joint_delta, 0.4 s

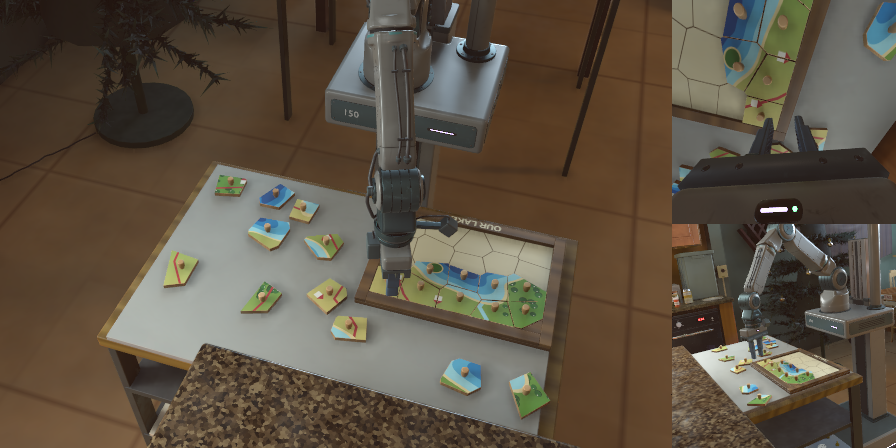R joints -8 44 10 100 -11 37 -88, 570 133 859, 0 0 -100, 93 36 0, 30. Torso joints 542. Base. Camera 1380 305 1864, -66 -22 -72, -32 95 0

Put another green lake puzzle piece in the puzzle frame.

R557593500346500558402500 B500500500
